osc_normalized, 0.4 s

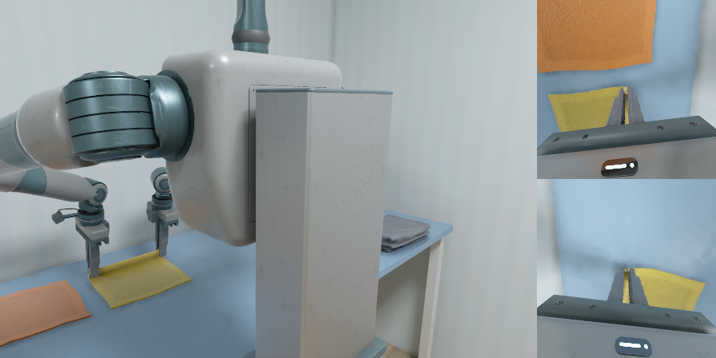R 663 -138 39, 14 0 -99, -99 1 -14, 11. L 663 87 39, 14 0 -99, 99 0 14, 7. Base. Camera -443 455 563, 69 -69 -22, -71 -71 1

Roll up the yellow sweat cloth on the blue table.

[0.002, -0.003, 0.005, 0.000, 0.000, 0.000, 0.90, -0.001, -0.004, -0.003, 0.002, -0.018, 0.004, 0.90, 0.000, 0.000, 0.000]
